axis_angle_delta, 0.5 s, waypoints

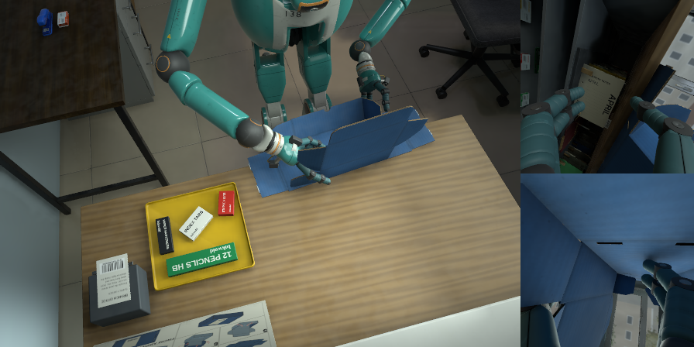R 530 -62 818, 26 78 -57, -96 17 -21, 100, tips 0 -59 146, 12 58 147, -12 58 147. L 336 199 714, 97 -2 -26, 25 30 92, 64, tips 0 41 145, 12 -40 146, -12 -40 146. Base. Camera 1038 -294 1774, -48 5 -88, 22 97 -6

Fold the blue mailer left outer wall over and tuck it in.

right position: -0.2 0.1 -1.2; rotation: -0.44 -0.81 -0.39 1.3; gripper: 9.9; thumb: 0.0 0.1 0.0; index: 0.0 -0.1 0.0; middle: 0.0 0.1 0.0
left position: 4.9 0.1 0.6; rotation: 0.75 -0.22 -0.62 2.4; thumb: 0.0 0.0 0.0; index: 0.0 0.0 0.0; middle: 0.0 -0.1 0.0
